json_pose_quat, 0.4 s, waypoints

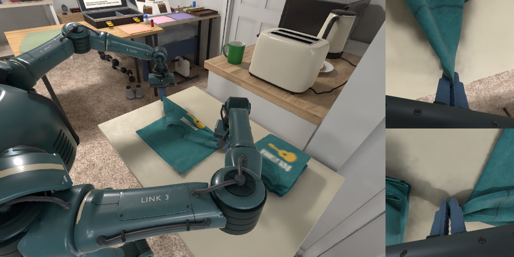R 577 -200 23, 15 8 -99, -50 86 0, 5. L 578 220 25, 0 0 -100, -83 56 0, 3. Base. Camera 145 -469 553, 50 55 -67, 75 -66 3
{"right": {"position": [0.577, -0.200, 0.023], "rotation": [0.082, -0.260, 0.962, 0.020], "gripper": 0.005}, "left": {"position": [0.578, 0.220, 0.025], "rotation": [0.002, 0.469, -0.883, 0.001], "gripper": 0.003}, "base": [0.000, 0.000, 0.000]}

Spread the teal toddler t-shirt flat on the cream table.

{"right": {"rotation": [0.082, -0.260, 0.962, 0.019], "gripper": 0.045}, "left": {"position": [0.580, 0.219, 0.025], "rotation": [-0.002, 0.465, -0.885, 0.000], "gripper": 0.043}}
